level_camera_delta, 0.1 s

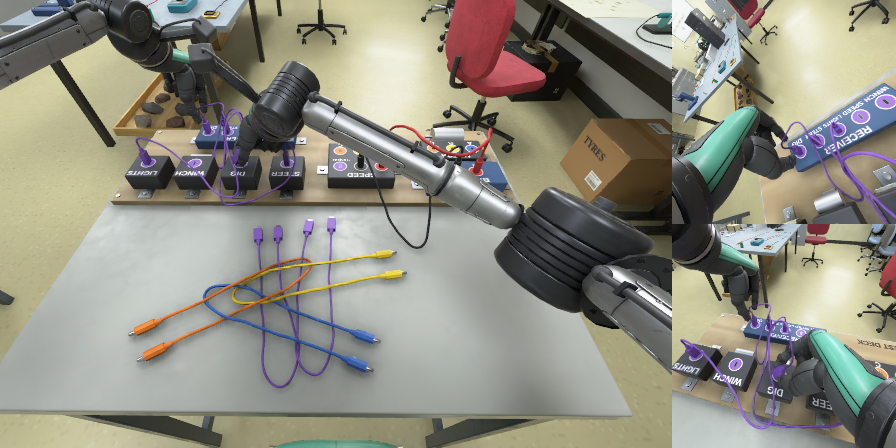R -169 335 438, -56 83 0, 8 6 99, 0, tips 9 38 124, 25 55 126, 7 45 63, -10 43 56, -22 41 51. L -271 319 556, -2 100 -2, 0 -2 -100, 14, tips 15 -27 124, 15 -67 126, 6 -43 73, -10 -40 65, -21 -39 59. Base. Head 0 40. Camera 400, 0 77 64, 100 0 0

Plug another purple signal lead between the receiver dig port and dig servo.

R500503500500500500500t508517494i495482492m500500500r500501499l500500500 L491471494500501498499t500499500i500501500m500500500r500500502l500500500 B500500500 E501500
